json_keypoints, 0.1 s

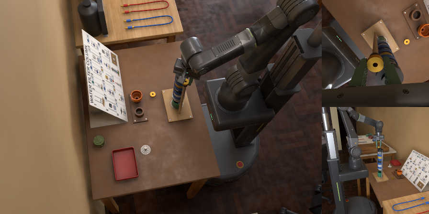R 310 -24 345, 0 0 -100, 87 -49 0, 28. Base. Camera 579 608 1499, -11 -42 -90, -98 19 3
{"arm": {"points": [309.5, -23.9, 464.9, 288.9, -12.0, 344.9, 330.7, -35.5, 345.0]}, "base": [0.0, 0.0, 0.000]}

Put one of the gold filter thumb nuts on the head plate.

{"arm": {"points": [309.3, -23.7, 464.0, 299.2, -8.1, 343.9, 320.1, -39.4, 344.0]}, "base": [-0.2, 0.1, 0.000]}
